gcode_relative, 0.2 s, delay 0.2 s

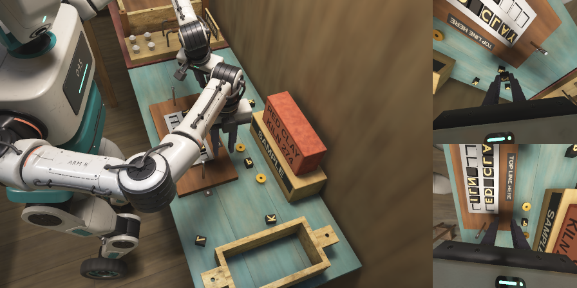R 498 -85 87, 2 -6 -100, 98 21 0, 33. L 460 156 102, 15 29 -94, -89 46 0, 25. Base. Camera 437 -598 845, 4 57 -82, 100 -4 3

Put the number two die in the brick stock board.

T1 G91 G1 X33.2 Y-49.0 Z-2.3 A1.2 B0.4 C-1.7 S33.2
T2 G91 G1 X-33.5 Y-45.2 Z-2.2 A0.3 B-0.1 C16.3 S0.3
